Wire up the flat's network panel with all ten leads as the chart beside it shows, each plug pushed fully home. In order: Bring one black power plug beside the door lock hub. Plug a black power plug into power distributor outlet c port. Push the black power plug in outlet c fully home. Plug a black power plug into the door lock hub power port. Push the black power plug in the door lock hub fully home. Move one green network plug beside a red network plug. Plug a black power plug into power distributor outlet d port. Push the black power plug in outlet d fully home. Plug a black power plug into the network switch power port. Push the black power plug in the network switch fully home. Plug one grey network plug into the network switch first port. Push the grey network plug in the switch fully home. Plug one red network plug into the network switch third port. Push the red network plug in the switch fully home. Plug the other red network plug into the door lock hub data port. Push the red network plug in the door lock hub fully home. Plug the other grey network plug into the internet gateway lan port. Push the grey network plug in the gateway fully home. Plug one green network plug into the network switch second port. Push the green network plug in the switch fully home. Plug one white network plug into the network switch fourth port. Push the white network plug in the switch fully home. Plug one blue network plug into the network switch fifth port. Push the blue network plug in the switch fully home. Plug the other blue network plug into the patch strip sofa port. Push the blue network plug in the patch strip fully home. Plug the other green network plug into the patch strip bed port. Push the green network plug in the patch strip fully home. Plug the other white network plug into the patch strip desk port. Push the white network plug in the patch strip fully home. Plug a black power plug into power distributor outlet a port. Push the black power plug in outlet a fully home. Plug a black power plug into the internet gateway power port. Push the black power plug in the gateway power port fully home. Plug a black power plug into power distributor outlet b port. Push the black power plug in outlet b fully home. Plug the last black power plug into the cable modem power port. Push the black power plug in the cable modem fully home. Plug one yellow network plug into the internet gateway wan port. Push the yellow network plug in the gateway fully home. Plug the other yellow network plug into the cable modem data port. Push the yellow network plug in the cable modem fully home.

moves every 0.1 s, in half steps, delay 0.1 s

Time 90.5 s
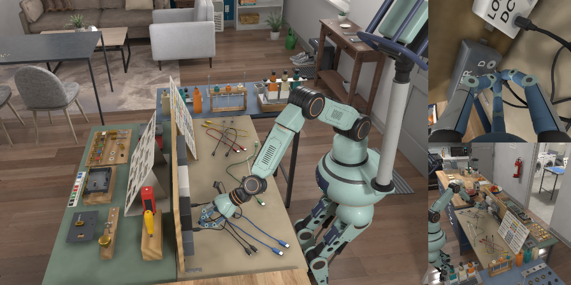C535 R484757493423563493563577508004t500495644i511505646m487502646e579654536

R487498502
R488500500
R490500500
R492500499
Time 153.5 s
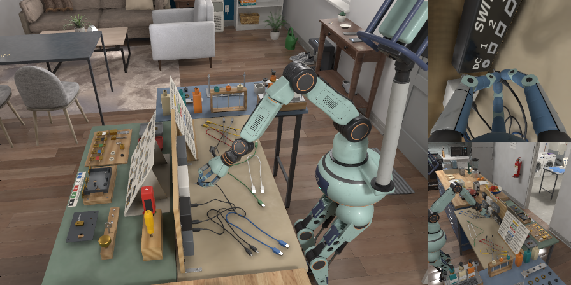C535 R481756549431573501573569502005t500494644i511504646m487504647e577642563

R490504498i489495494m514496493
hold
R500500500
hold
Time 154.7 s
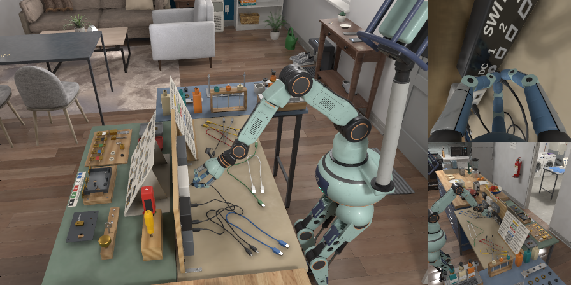C535 R476757548426567496567574504005t500494644i511504646m487504646e574646564

R492500499
Rt500502499i488496494
hold
hold
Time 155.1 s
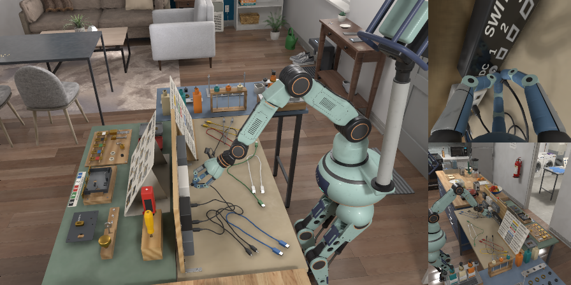C535 R475757548426568496567574504004t500495644i511504646m487504646e573646564

R500498500i488496494m514495493
R502498500
R502498498
R500498498
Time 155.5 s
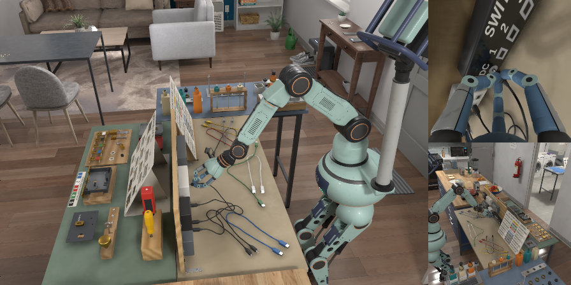C535 R475757548426567496567574504004t500495644i511504646m487504646e573646564

R496498499
R492500499
Ri488497494
hold
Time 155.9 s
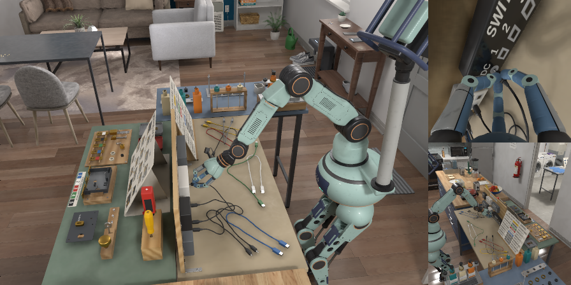C535 R475756548426567496567574504004t500495644i511504646m487504646e573646564

hold
R496502501t500506497i482494490m519493489
R494502501t500507496i481493489m521492487
R492502501i480492489m522492487
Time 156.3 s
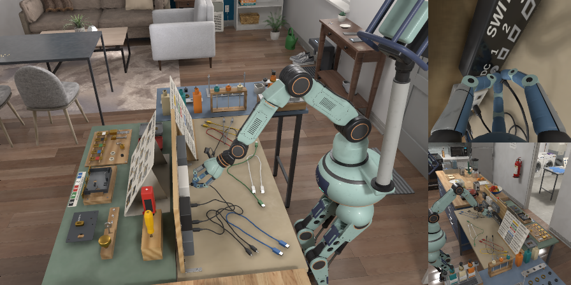C535 R475756548426567496567574504004t500496643i511504646m487504646e573646564

R492502499
R490502498i480492488
hold
R490504500
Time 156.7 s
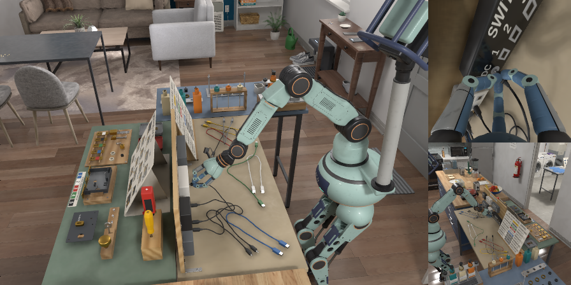C535 R474756548426568496567574504003t500496643i511504646m488504646e573646564

hold
hold
Rt500504498i485495492m516493491
R496502499t500501500i495498498m506498498
R500502500t500499500i501500500m499500500
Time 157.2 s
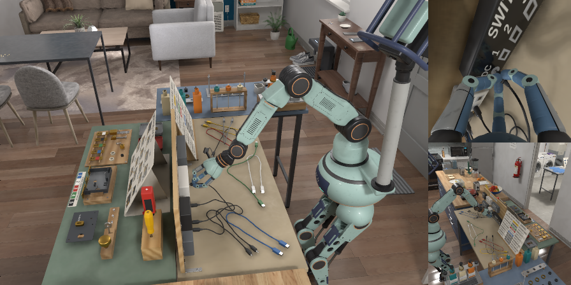C535 R474756548426567496567574504003t500497643i511505646m488505646e573646564

Rt500497500i502501500m497502500
R504502501t500496500i502502500
R524498502t500497500
R540496505
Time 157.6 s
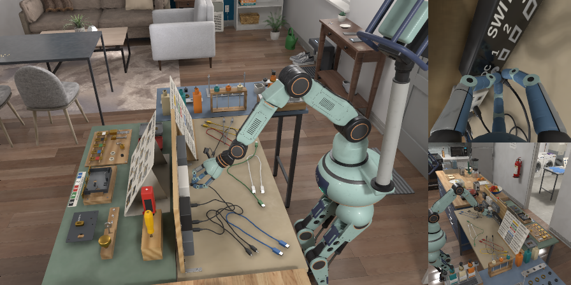C535 R475757548426567496567574504009t500494643i513506647m485506646e573646564

R530496503t500498500
Rt500495502m502500500
Rt500494503i500501500m502501500
R500502500t500494503
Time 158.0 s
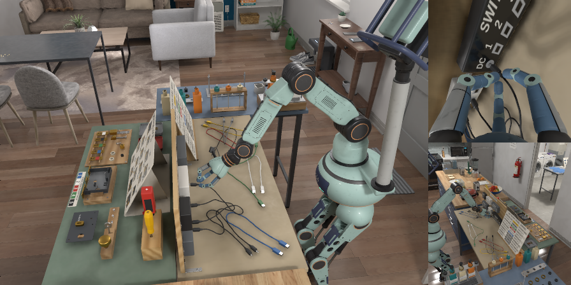C535 R480756549426567496567574504012t500491643i514507647m485507646e576643564

Rt500501502i495498500m504499500
R498498500
R494498501t500504500i495497499m504498500
R494500501t500505500i494497499m504498500
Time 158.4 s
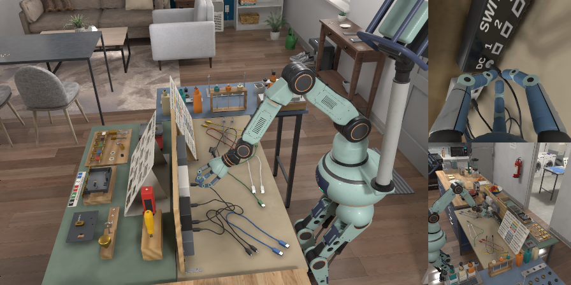C535 R480756549426567496567574504010t500488647i511506647m488506646e576643564

R496502499t500505500m504498500
R496504499t500505500i496498500m504498500
R494504499t500504500i497498500m505498500
R494502499t500502499i498499499m501500499
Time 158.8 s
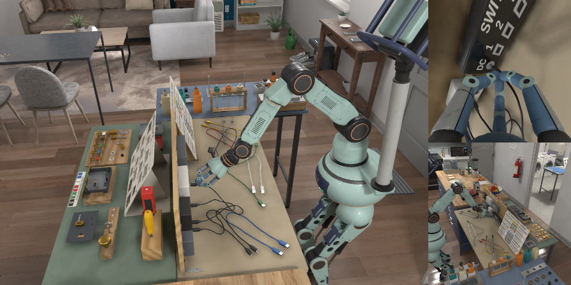C535 R479756549426567496567574504001t500492647i507504647m491505647e575644564

R492500499t500504498i495496497m505497497
R488496500t500504497i495496496
R486494500
R482494499
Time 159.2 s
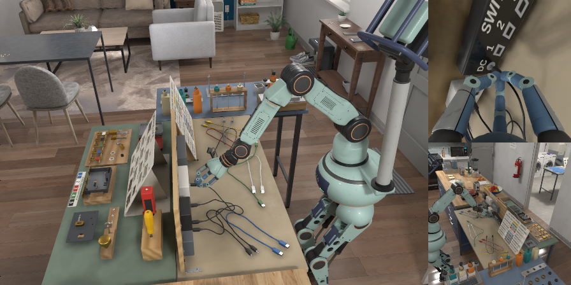C535 R478756548427568496568573504001t500494646i507506647m492507647e575644564

R478494498
R478494498
R478496498t500516490i476482481m523483482
R478498498t500529477i461474459m537474460
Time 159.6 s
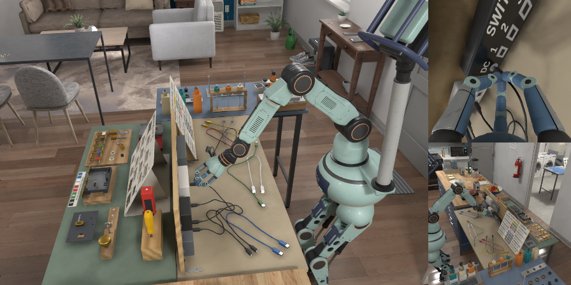C535 R476755548427568496568573504001t500496645i508507647m492508647e575645564

R480498499t500532472i457473449m541473450
R478496498t500524480i461475459m538475460
Rt500517486i466478468m532478469
Rt500511491i472481476m526482477
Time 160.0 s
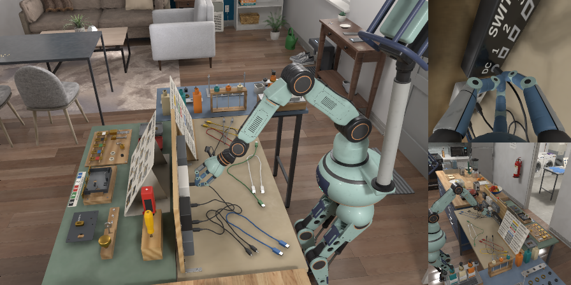C535 R476755548427569496569573504000t500502642i508508647m492508647e574645564

Rt500505495i479485484m519486485
Rt500499499i487490492m512490492
Rt500494503i496494498m503495498
R482498499
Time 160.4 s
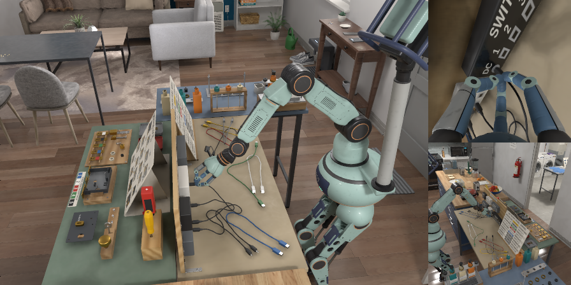C535 R476755548427569496569573504000t500500642i507509647m492509647e574645564

R492502501500500502500t500496502
R504506501500500500500i495494497m505494497
R508506499t500496501i499496498m502496498
R510502500t500491501i505501499m496500499
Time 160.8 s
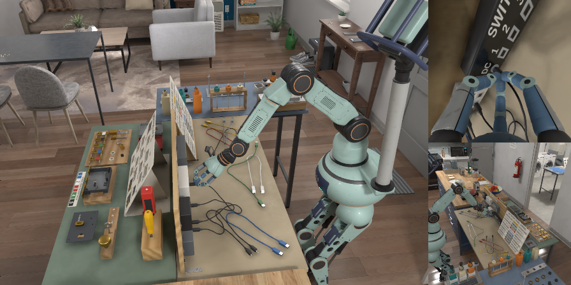C535 R477755548427569496569573504001t500494645i507506647m492507647e575644564

R512496500t500488501i509504500m492503500
R510490500t500490501
R510488500
R512488502i502500500
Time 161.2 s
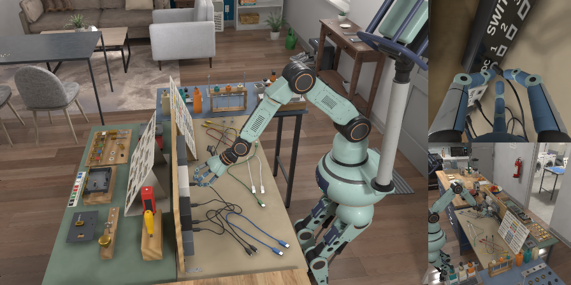C535 R479754548427568496568573504019t500482646i514509647m485509646e576643564

R516482503
R524474502t500497500i503501500m497501500
R536464502
R546454504
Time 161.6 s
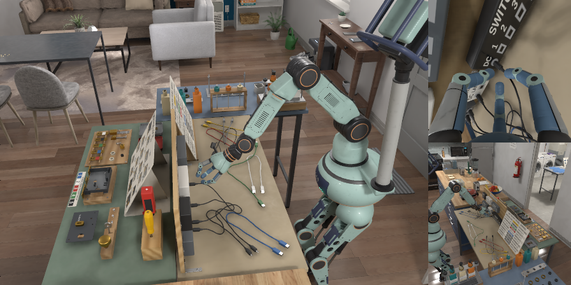C535 R483749549427568496568573504023t500480646i517510647m483510647e580639565

R558446506
R568440508
R572440508
R572440508
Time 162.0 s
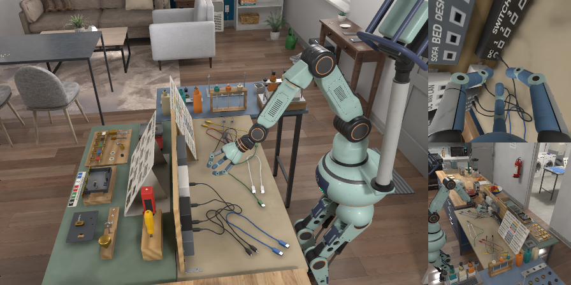C535 R497737550427568496568573504027t500479646i518511647m481510647e593628567

R567446510
R561452509500500498500
R548464506
R532476505
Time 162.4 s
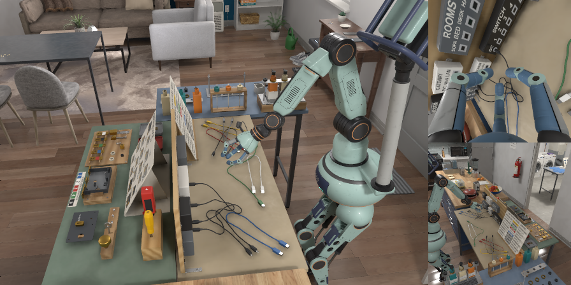C535 R511725552427568496568573504027t500479646i518511647m481510647e610619572

R516490503
hold
hold
hold
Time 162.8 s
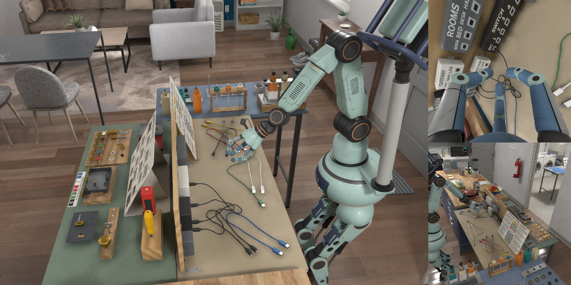C535 R514723552427569496569573504027t500479646i518511647m481510647e616617573

hold
B500499500
B500496500
B500491500
B500486500
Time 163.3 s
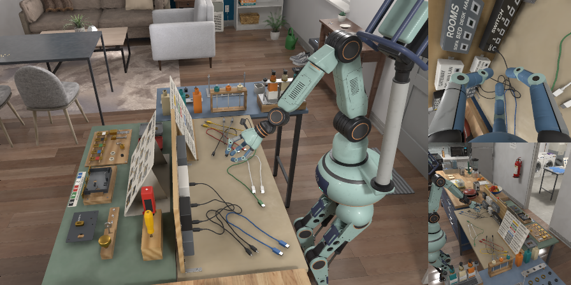C535 R514723553427569496569573504027t500479646i518511647m481510647e616617574

B500481500
B499477500
B499473500
B500470500
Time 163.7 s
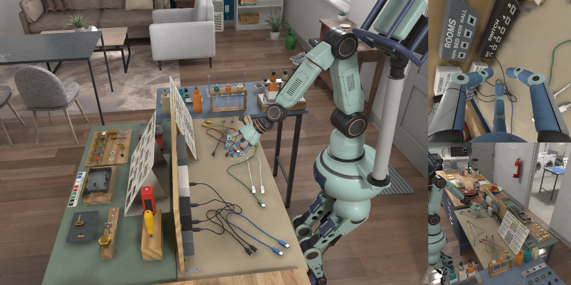C535 R513723562427569496569573504027t500479646i518511647m481510647e615617582

B500467500
B500466500
B499465500
B499464499
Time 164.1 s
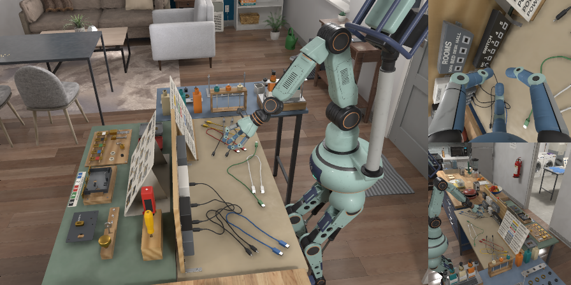C535 R511723578427569496569573504027t500479646i518511647m481510647e613617600

B499463499
B500465500
B500465500
B500467500
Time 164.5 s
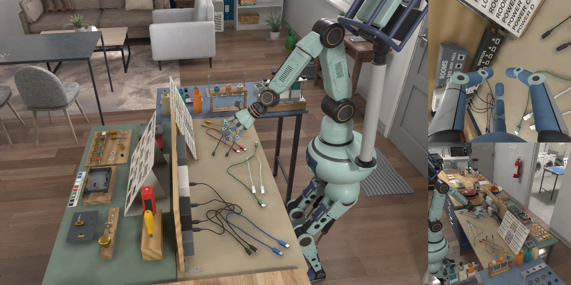C535 R510723593427569496569573504027t500479646i518511647m481510647e612617612

B499470500
B499472500
B500476500
B500481500
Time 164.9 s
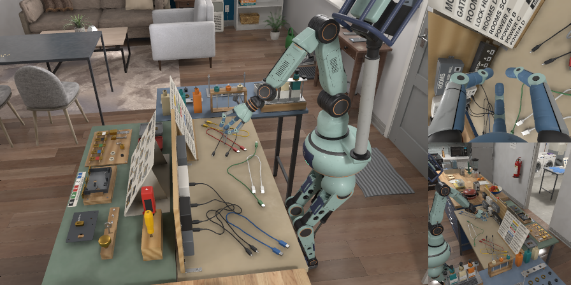C535 R508723607427569496569573504027t500479646i518511647m481510647e610617628

B500484500
B500489500
B500494500
hold
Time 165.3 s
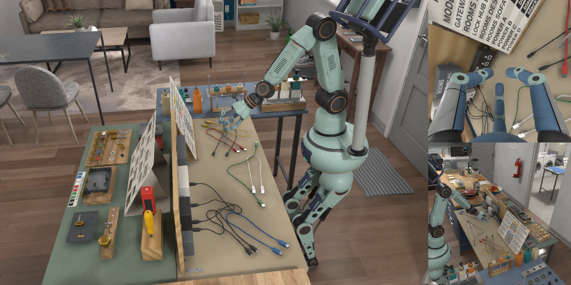C535 R508723612427569496569573504027t500479646i518511647m481510647e610617633

hold
hold
hold
hold
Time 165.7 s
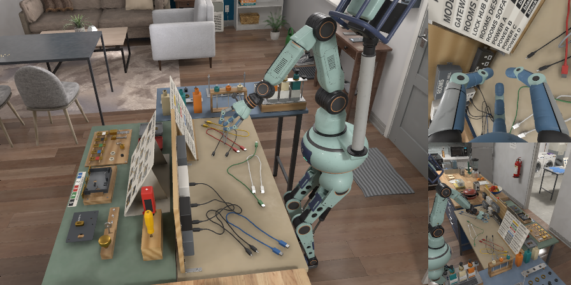C535 R508723612427569497569573504027t500479646i518511647m481510647e610617633

hold
hold
R500498512
R501498529500502500500
R502508549500508500500
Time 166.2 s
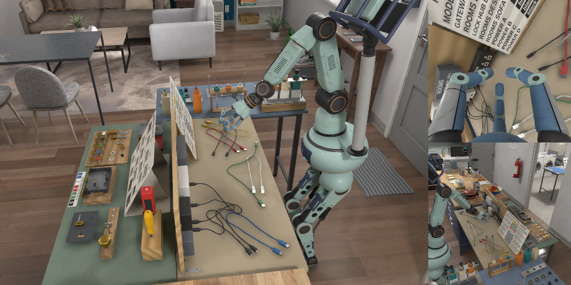C535 R508723613427569496569573504027t500479646i518511647m481510647e610617633

R503520565500518500500
R502532584500536500500
R500538593500552500500
R502540596500558500500
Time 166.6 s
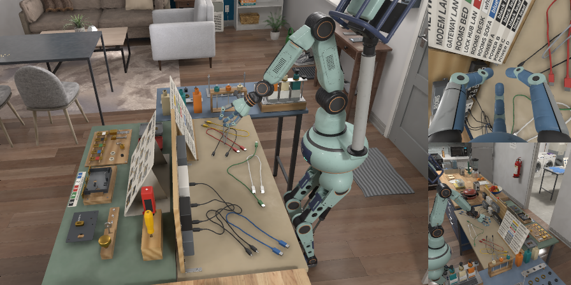C535 R508727627428569507568573494027t500479646i518511647m481510647e608617634

R503538590502560500500
R502536584502562500500
R501536579500562500500
R501536579500560498500
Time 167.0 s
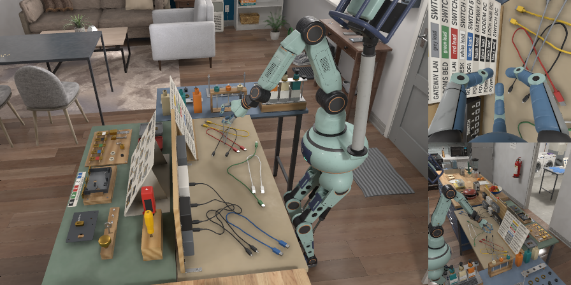C535 R509736650440568541556573461027t500479646i518511647m481510647e595623633

R499534579502560498500
R499534579502562500500
R498536581500562500500
R500538585500560500500
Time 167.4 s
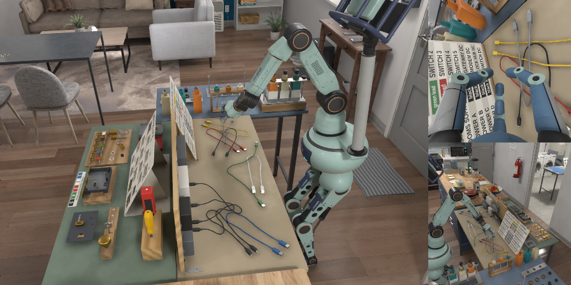C535 R509743669464568563534573440027t500479646i518511647m481510647e581631634

R499542589502558500500
R498550585502554500500
R500554573500544500500
R500552557500528500500
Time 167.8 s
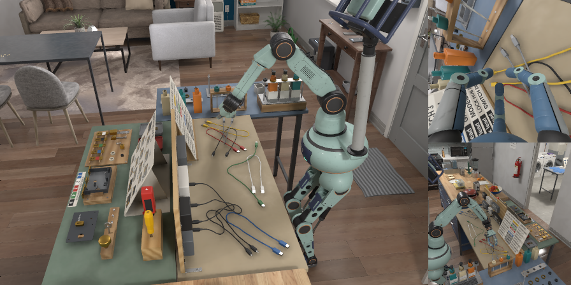C535 R510752685490568572509573432027t500479646i518511647m481510647e570641639

R499546538500516500500
R500536522
R500526512
R501514504
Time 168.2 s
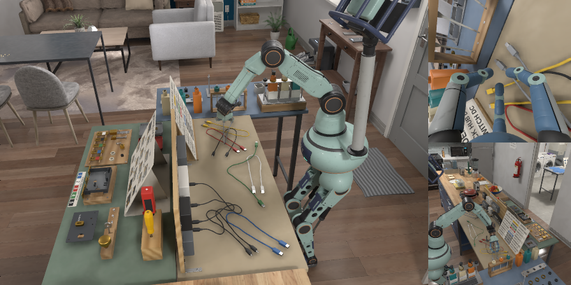C535 R510762695501569573499573431027t500479646i518511647m481510647e562650643

hold
R500500500
hold
R500500502t500499500i501500500m500501500
R500500514
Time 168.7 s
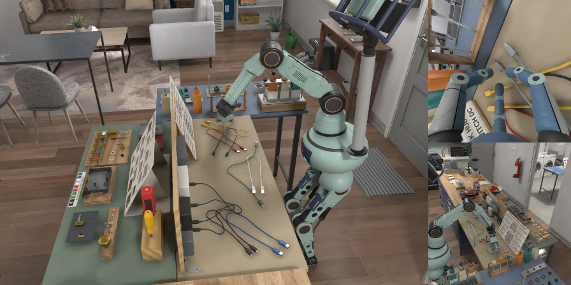C535 R510764695501568573499573432027t500479646i518511647m481510647e561651644

R498504526
R498510536
R498516538502502500500
R497522530
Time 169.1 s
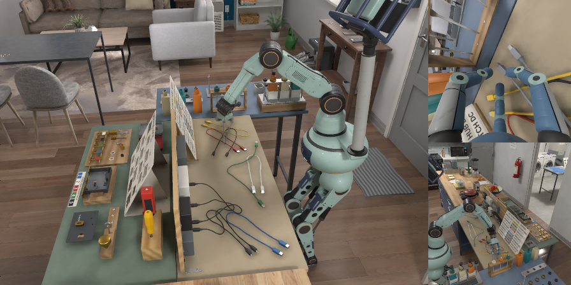C535 R510765702501568573499573432028t500478646i519511647m481511647e560653648

R499522520
R498518510
R497514506500500500500
R493508503
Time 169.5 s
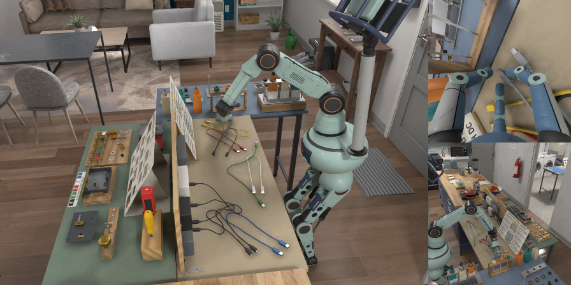C535 R510769705502568573498573432028t500478646i519511647m481511647e559656649

R490504500
R488500500
R486498500
R488498500
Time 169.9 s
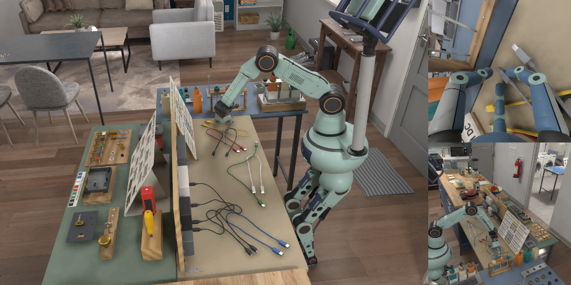C535 R508770706502568573498573432028t500478646i519511647m481511647e557658650

R490500500
hold
R498502500
hold
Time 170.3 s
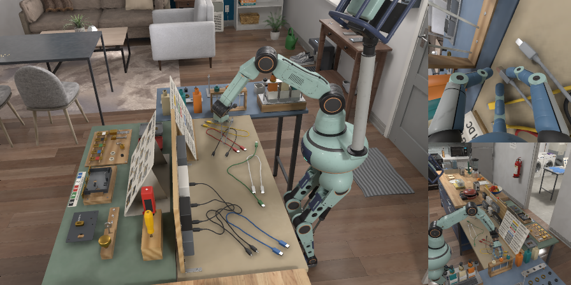C535 R505770706502568573498573432028t500478646i519511647m481511647e557659650

hold
hold
hold
hold
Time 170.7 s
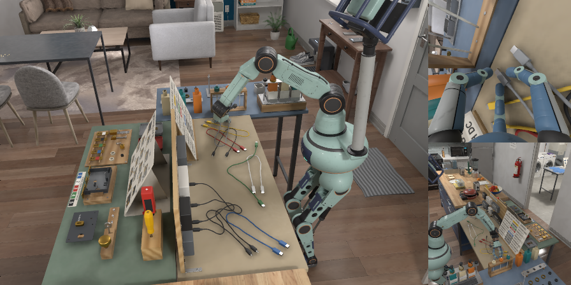C535 R505770706502568573498573432028t500478646i519511647m481511647e557659650

hold
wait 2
R496504497500502500500t500501500i499500499m500499500
R494508497500506500500
R496510499500506500500
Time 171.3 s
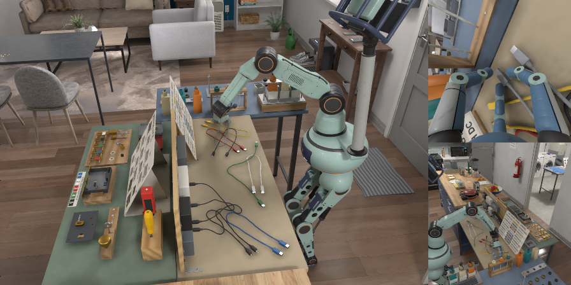C535 R505771705503568573498573432027t500478646i519510647m481511647e556660650

R498510500498506500500
hold
Ri500502501m500502500
R500504500
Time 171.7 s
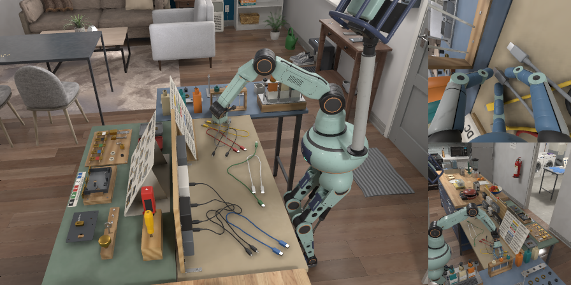C535 R505772705505568573495573432025t500479646i518508646m482508646e555662650

Rt500504500i497500501m504500500
Ri496500501m504500501
Rt500504501
Rt500504500i495500500m504499500
Rt500505500i495499500m505499500
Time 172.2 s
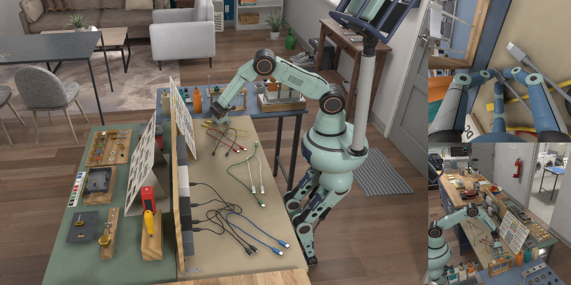C535 R505772705505569573495573432018t500482647i515507646m485507646e555662650

Rt500506500i499502500m501501500
Rt500505500i500502500
Rt500505500
Rt500505500
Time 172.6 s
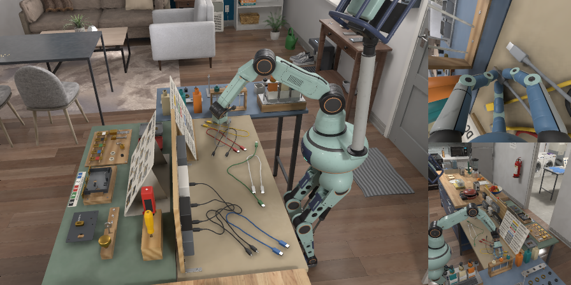C535 R505772705505568573495573432012t500489647i514506647m486506647e555662650

Rt500502499i496500499m504500499
Rt500506496i490496495m511496495
Rt500511493i483492491m517492491
Rt500513492i482491489m519491489
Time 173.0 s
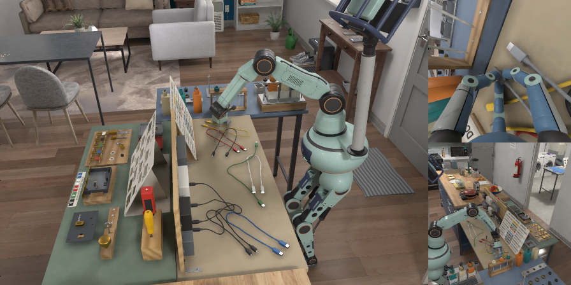C535 R505772705505568573495573432009t500492646i513506646m487506646e555662650

Rt500511494
hold
Rt500509495i482493490
hold
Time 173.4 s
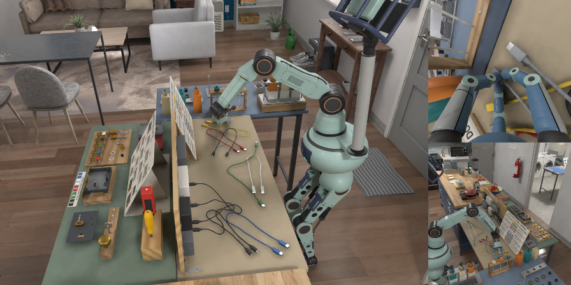C535 R505772705505568573495573432007t500494645i513505646m487505646e555662650

hold
R500498500i483494490m517494490
R500496500t500508496i483494491m516494491
R500490502t500507496i484495491
R500484502t500506497i484495492
